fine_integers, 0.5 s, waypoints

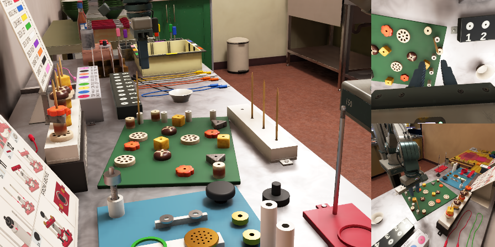R 704 -150 182, -1 0 -100, 12 -99 -1, 30. Base. Camera 690 975 422, -7 -93 -35, -99 10 -5
70357,-14973,18189,-31307,-1854,205,2988,0,0,0

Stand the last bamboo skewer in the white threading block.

72504,-15800,18223,-31322,-1859,72,2988,1,0,-1
